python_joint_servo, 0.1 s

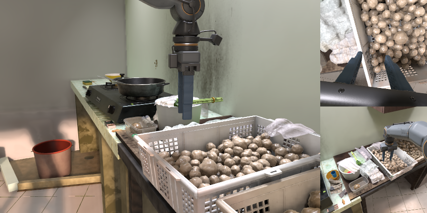R joints 37 28 87 0 64 3, 564 -380 173, 0 0 -100, -65 -76 0, 55. Torso joints 584. Camera 24 -808 357, 70 68 -24, 70 -72 0
arm.servo_j([0.644, 0.497, 1.523, 0.001, 1.118, 0.059])
arm.gripper.move(0.055)
torso.move(0.584)

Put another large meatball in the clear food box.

arm.servo_j([0.714, 0.556, 1.460, -0.004, 1.122, 0.042])
